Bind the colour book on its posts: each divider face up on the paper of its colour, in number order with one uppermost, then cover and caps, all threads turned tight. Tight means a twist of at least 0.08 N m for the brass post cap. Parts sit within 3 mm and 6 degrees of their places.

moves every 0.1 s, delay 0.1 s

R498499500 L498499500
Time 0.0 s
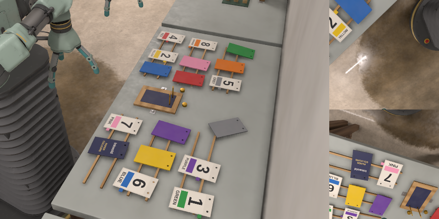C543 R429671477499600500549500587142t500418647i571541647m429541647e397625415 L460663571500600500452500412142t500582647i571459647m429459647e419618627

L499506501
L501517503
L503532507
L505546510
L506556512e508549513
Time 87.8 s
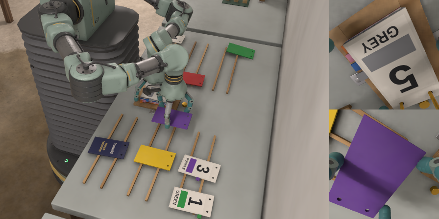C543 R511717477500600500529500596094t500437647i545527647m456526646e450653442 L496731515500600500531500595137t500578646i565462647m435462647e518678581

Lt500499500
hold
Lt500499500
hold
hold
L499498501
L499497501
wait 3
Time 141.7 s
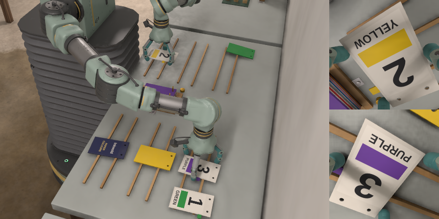C543 R533736437501600500535500594106t500439646i553531647m448530646e465664452 L501717562500600500530500595099t500561646i548472646m452472647e532673622

Rt500501501i491495500m509494500
hold
Rt500507500i490494500m509494500
Ri494495500m506496500
Rt500506500i497497500m503497500
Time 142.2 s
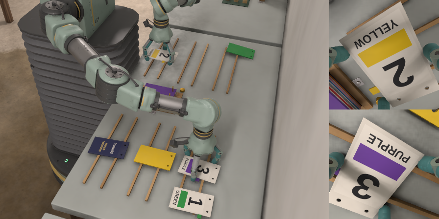C543 R533736437501600500535500594095t500438647i546527646m456526646e465664452 L501717562500600500530500595099t500561646i548472646m452472647e532673622

Rt500504500i499497500m500497500
Ri500497500m499497500
Rt500503500i500498500
hold
R498496503m500498500
R496487509t500503500i500499500
R492478518m500499500
R485472534
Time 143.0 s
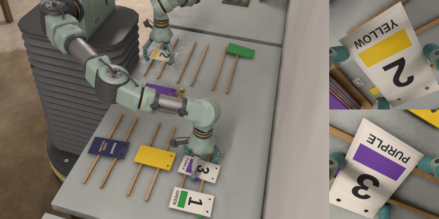C543 R533736437500600500535500594095t500438646i546527646m456526647e464664452 L501717562500600500530500595099t500561646i548472646m452472647e532673622

R478472548500499500500
R474475559
R472477563
R472477564500498500500
R472478564
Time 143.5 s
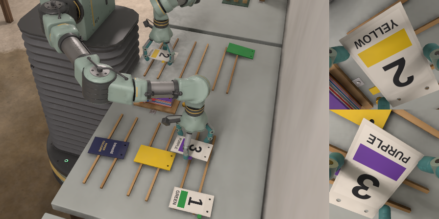C543 R526726454501600500534500594095t500438646i546528646m456526647e456658446 L500717562500600500530500595099t500561646i548472646m452472647e532673623

R472478565e500488499
R472478565501498501500e504488502
R471481565e509492504
R471485565
R471490566
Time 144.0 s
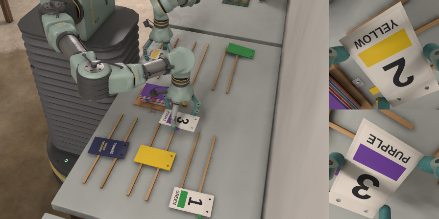C543 R515718482501600500532500595095t500438646i546528646m456526647e455654445 L501717562500600500530500595099t500561646i548472646m452472647e532673623

R471495566500499500500
R472497567500498500500
R471499566
R472500566501498500500
R473501562
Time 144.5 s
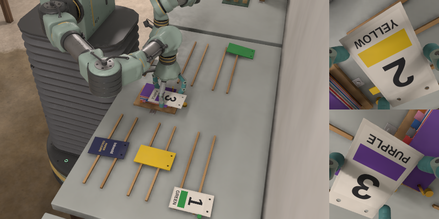C543 R505717505501600499530500595095t500438646i546528646m456526647e462655450 L501717562500600500530500595099t500561646i548472646m452472647e532673622

R479506548
R485510532
R492509516
hold
hold
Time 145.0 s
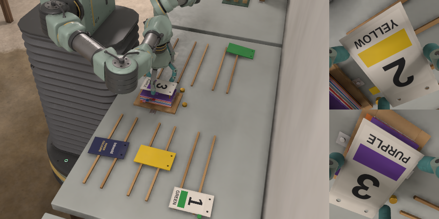C543 R498720522501600500529500596095t500438646i546528646m456526647e471660458 L501717563500600500530500595099t500561646i548472646m452472647e532673622

hold
hold
R500500502500499500500
R500501503500498500500
R500502503
hold
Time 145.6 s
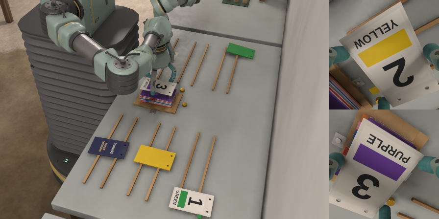C543 R498720523501600500528499596095t500438646i546528646m456526647e472660458 L501717562500600500530500595099t500561646i548472646m452472647e532673622

R500502501
R500503501
R499505501
R499506501
R499505501
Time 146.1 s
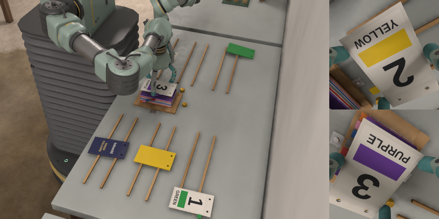C543 R498722523501600500528499596095t500438646i546528646m456526647e472661458 L501717562500600500530500595099t500561646i548472646m452472647e532673622

hold
hold
R499499500
hold
hold
R499503500500500501500
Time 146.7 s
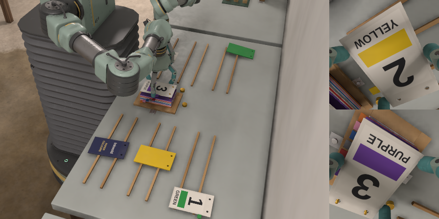C543 R498723523501600500528500596095t500438646i546528646m456526647e472662458 L501717562500600500530500595099t500561646i548472646m452472647e532673622

R499507500
R499509501
R499508501
hold
hold
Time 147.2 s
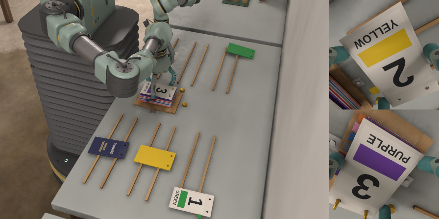C543 R498726523500600500528500596095t500438646i546528646m456526647e472664458 L501717562500600500530500595099t500561646i548472646m452472647e532673622

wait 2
Rt500502500m500499500
R499495500t500501500i500499500
R499482500t500499500i501500500m499500500
R499468498t500498500i502501500m498501500
R499467483t500497500i504502500m497502500
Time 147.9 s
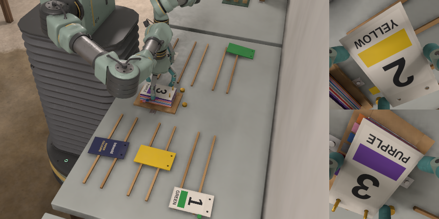C543 R498724523500600500528500596097t500437646i546528646m456527647e472662458 L501717562500600500530500595099t500561646i548472646m452472647e532673622

R499474465t500496500i505503500m496503500
R499486447t500491500i511506500m487507500
R500493437t500485500i517509500m481510500
R500498433t500493501e450490466
R500500432t500497500e451490470
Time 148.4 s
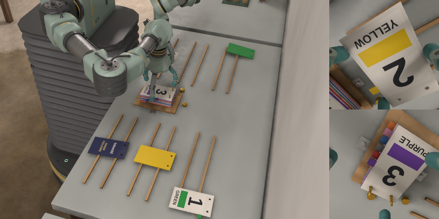C543 R498716507500600501528499596129t500423646i561536647m440536647e458656447 L501717562500600500530500595099t500561646i548472646m452472647e532673622

R500504432
R500508433499501500500
R500511433m499500500
R500513434
R499515434t500501500
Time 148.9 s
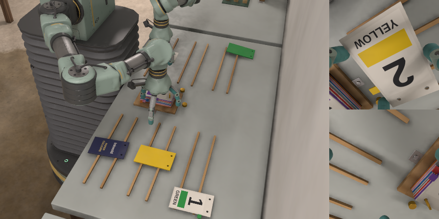C543 R498719483500600501528499596136t500423646i566538647m435538647e443655440 L501717562500600500530500595099t500561646i548472646m452472647e532673623

R500516434
R500515435499501499500
R500514439
R499512449
R499508463
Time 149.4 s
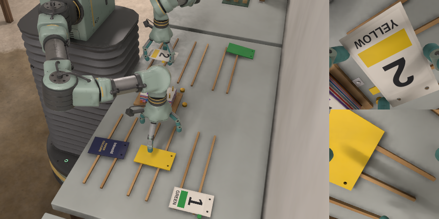C543 R498725458500600501529499596136t500424646i566538647m434538647e431657436 L501717562500600500530500595099t500561646i548472646m452472647e532673623

R499504478
hold
hold
hold
hold
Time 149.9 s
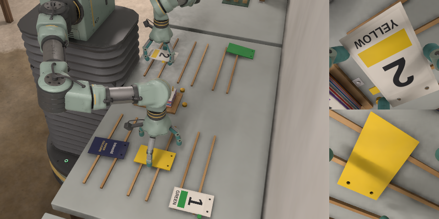C543 R498728447500600500529500596136t500424646i566538647m434538647e429657435 L501717562500600500530500595099t500561646i548472646m452472647e532673623

R499508500t500509500i493496500m507496500
R499517499t500512500i490494500m510494500
R499523499t500511500i490494500m510494500
R500522500t500506500i490494500m509495500
R500516501t500504500i496497500m504498500
R500509501t500504500i496497500m504498500
